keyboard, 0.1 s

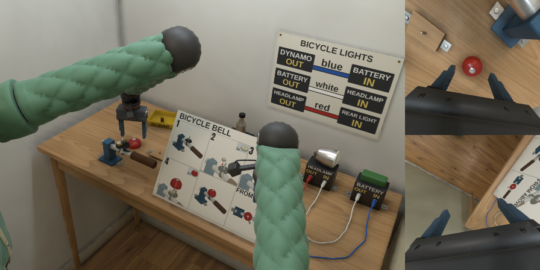R 174 665 683, 0 100 0, -19 0 98, 110. L -238 862 1313, 0 100 0, -99 0 12, 76. Base. Camera 917, 2 55 84, 100 -4 0

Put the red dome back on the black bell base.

L> f6 x6
